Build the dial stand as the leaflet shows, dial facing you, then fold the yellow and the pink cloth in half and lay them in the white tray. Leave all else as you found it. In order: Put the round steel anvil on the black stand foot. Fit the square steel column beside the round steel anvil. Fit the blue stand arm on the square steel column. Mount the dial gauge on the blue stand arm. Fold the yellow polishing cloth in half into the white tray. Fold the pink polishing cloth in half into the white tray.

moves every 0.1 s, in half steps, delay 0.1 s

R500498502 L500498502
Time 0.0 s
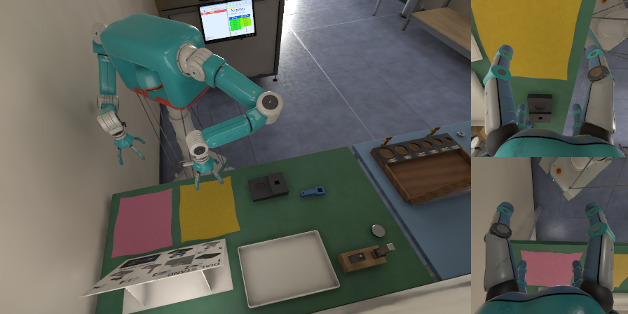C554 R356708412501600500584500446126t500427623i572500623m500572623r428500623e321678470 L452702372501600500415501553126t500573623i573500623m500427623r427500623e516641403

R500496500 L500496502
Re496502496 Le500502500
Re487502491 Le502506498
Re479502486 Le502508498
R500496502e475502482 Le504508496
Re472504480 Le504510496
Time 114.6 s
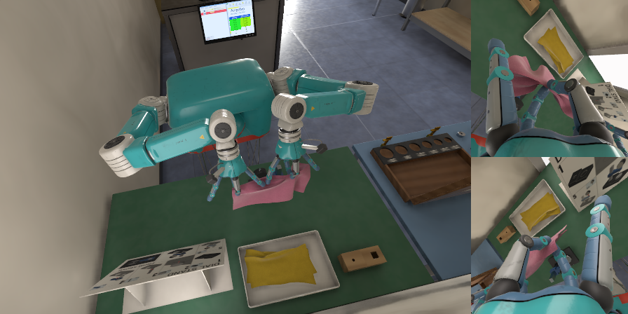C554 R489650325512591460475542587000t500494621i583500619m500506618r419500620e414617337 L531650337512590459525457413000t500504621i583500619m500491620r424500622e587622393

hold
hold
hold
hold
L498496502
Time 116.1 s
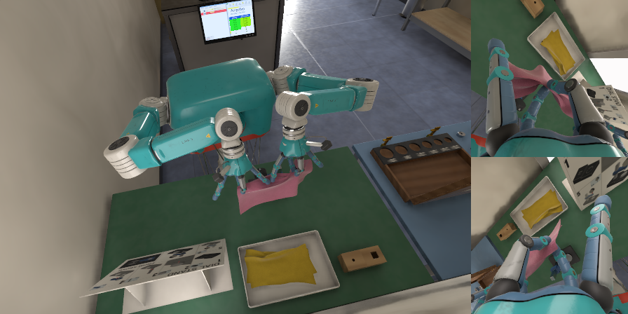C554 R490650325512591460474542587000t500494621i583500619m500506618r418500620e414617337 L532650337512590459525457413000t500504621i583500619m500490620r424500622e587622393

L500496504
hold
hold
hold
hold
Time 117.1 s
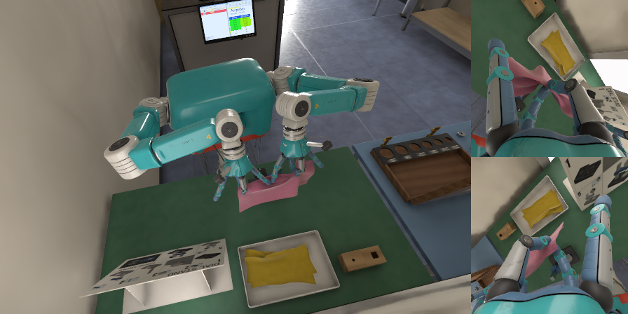C554 R491650324512591460474542587000t500494621i583500619m500506618r418500619e414618337 L533650337512590459526457413000t500504621i583500619m500490620r424500622e587622393

R511526463490502497500 L515524461492502497500
R518534450488502495500 L520534446488502497500
R522544440484504495500 L523544434484502495500
R525548432482504495500 L527550426482504495500
R525552430482504495500 L528550422480504496500
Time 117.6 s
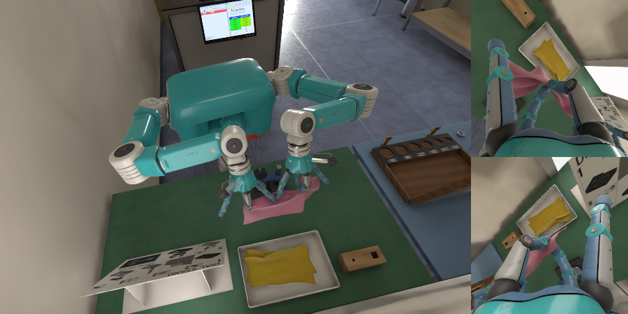C554 R495660311514585449478553582000t500494621i583500619m500506618r418500619e417625335 L538660323514585449522447418000t500504621i583500619m500491620r424500622e588630391

R525552430480504496500 L528552420480504496500
R525552430479504494500 L526552422480504496500
R523550430479504494500 L524552424480502496500m500535466
R521552430482504495500 L522552424482502495500
R519552430484504497500 L520552424484504497500
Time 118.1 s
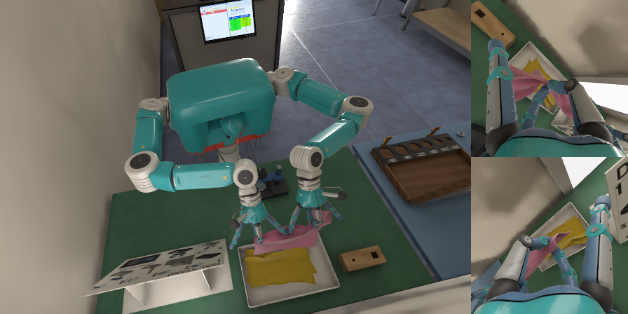C554 R502675291515574434484567572000t500494621i583500619m500506617r418500619e423635335 L545675301515574435517433428000t500504621i583500619m500491619r424500622e586642387

R515554433484502497500 L519554426484504497500
R511554435486502497500 L515554431486502497500
R505556437490502497500 L505556433488502499500
R500558440492502497500 L497558436490500499500
R492560446 L492562444
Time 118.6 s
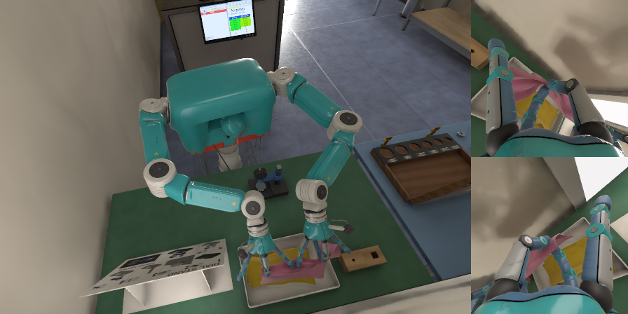C554 R506691272515566426487575564000t500494621i583500619m500506617r418500619e431647336 L549691280515565426512424436000t500504621i583500619m500491619r424500622e577653381

R486562453 L486562453498500500500
R488562467 L488562467
R491562483 L491562481
R494560498502500500500 L494560498502500500500
R495554512506502500500 L495554514506502500500
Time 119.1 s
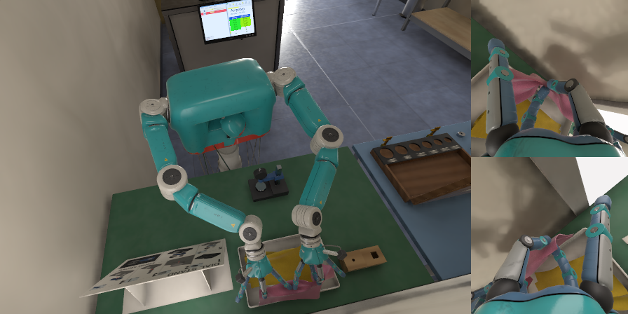C554 R503709262515565425488576564000t500494621i583500619m500506617r417500619e434659339 L546709271515565425512424436000t500504621i583500619m500491619r424500622e565662377

R494546529514502499500 L494548529514502501500
R493540541520504501500 L491540539520504501500
R489536545522506500500e490504497 L489536545522506500500
R491536547524506500500 L489534547524506500500
R491534547526506500500 L491534547526506500500
